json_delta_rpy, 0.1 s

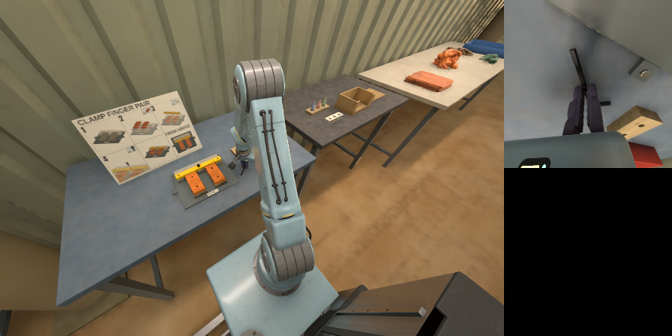R 491 -130 13, -1 0 -100, 79 62 -1, 6. Base. Camera 5 142 636, 55 -36 -76, -55 -84 0

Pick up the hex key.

{"arm": {"position": {"x": 0.2, "y": 2.1, "z": 14.8}, "rotation": {"roll": -1.3, "pitch": 1.4, "yaw": 1.4}, "grip": 0.00}}
